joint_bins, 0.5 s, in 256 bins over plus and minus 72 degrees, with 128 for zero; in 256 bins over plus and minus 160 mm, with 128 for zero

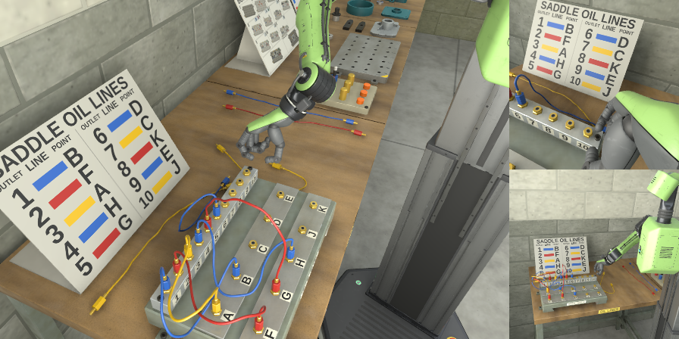R joints -48 66 129 -65 136, 307 -395 117, 33 20 -92, 33 -94 -8, 14, tips 17 26 106, 17 68 108, 6 43 74, -10 40 66. Torso joints 868. Base. Camera 863 39 706, -59 -47 -65, -64 76 3

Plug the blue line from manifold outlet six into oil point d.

129 126 128 127 126 37 128 128 128 128 128 128 128 128 128 128 128 128 128 128 128 117
